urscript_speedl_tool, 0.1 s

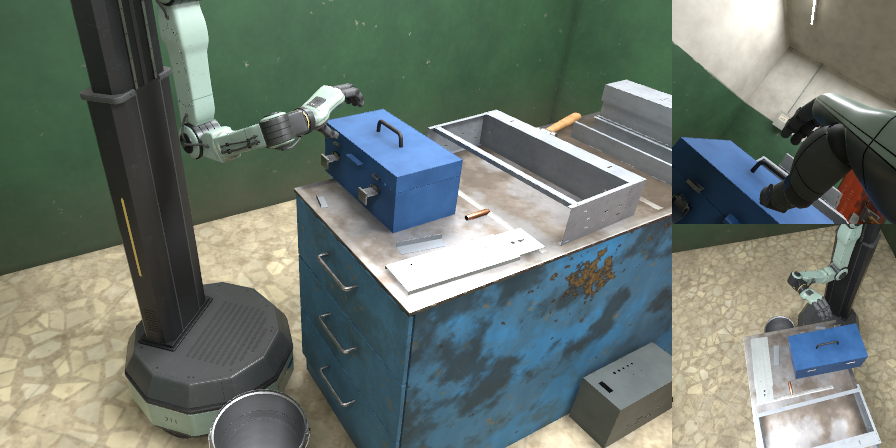R 17 580 1391, 49 64 59, 41 -77 49, 79, tips 20 7 149, 27 106 150, 5 106 150, -16 106 145. Camera 1642, 0 55 83, 100 0 0

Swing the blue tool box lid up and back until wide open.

speedl(in_tool([0.000, -0.066, 0.056, 0.00, 0.00, 0.00]), a=5)
rq_move(79)
set_thumb([0.000, 0.000, 0.000])
set_index([0.000, 0.000, 0.000])
set_middle([0.000, 0.000, 0.000])
set_ring([0.000, 0.000, 0.000])
